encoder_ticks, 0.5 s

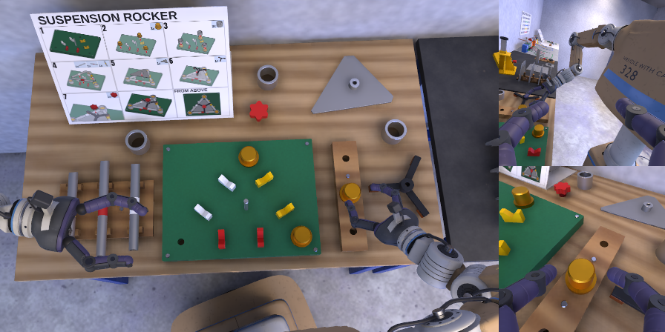R joints 10 81 -91 125 49 -21 141, 306 -377 96, 80 16 -57, 20 -98 0, 54, tips 0 -35 146, 0 35 146. L joints 96 38 -123 84 38 72 -150, 346 83 395, -49 -87 -7, -83 45 33, 72, tips 0 45 146, 0 -44 147. Torso joints 634. Base. Camera 175 -52 1159, 26 -10 -96, -36 -93 0
2161,2973,1013,3475,2610,1805,3652,54,0,-35,146,0,35,146,3135,2477,646,3008,2482,2870,336,72,0,45,146,0,-44,147,634,0,0,2048

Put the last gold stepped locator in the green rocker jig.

2179,2889,1033,3366,2569,1802,3690,40,0,-31,146,0,30,146,3135,2477,646,3008,2482,2869,336,73,0,46,145,0,-44,147,634,0,0,2048
